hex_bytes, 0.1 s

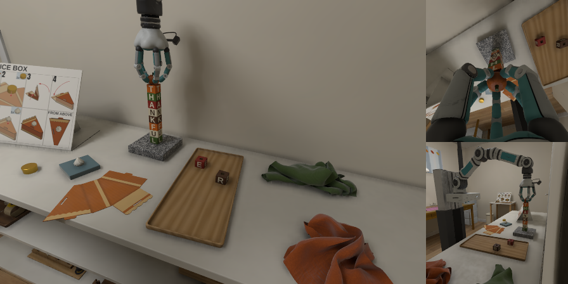R -191 155 758, 0 100 0, -14 0 -99, 31, tips 0 -23 146, 22 -7 146, 13 20 146, -15 18 147, -23 -8 146. Base. Camera 431, 3 45 89, 100 -7 0

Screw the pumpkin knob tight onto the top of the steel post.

800800800801802824E5A8007F180C8257ED81981A8188197EB81E8157DF7FE819800800800
